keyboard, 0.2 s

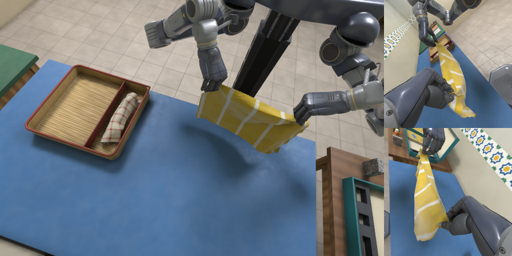R 116 501 413, 0 100 0, 45 0 -89, 0, tips 16 38 125, 21 51 126, 5 46 125, -13 47 122, -27 49 109. L 410 500 315, 0 100 0, 97 0 -26, 0, tips 14 -37 125, 21 -50 125, 4 -48 126, -13 -47 122, -28 -49 109. Base. Camera 817, 8 89 44, 100 -9 0

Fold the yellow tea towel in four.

-
